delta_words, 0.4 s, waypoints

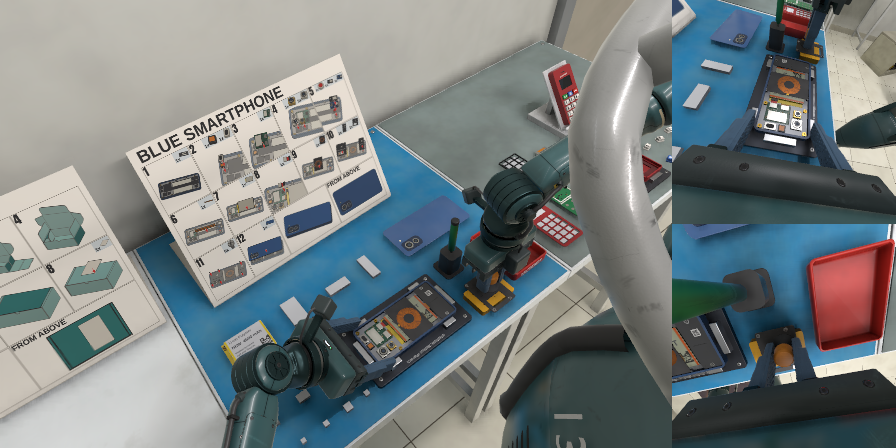R 218 693 474, 3 100 3, 81 -4 59, 23. L 6 689 359, 65 59 47, 58 0 -81, 77. Base. Camera 1525, -5 75 66, 100 7 0

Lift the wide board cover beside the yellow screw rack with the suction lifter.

R left 4 down 9 near 2 tipaway 7 tipright 10 close 23 L right 0 tipaway 0 close 13 B500500500
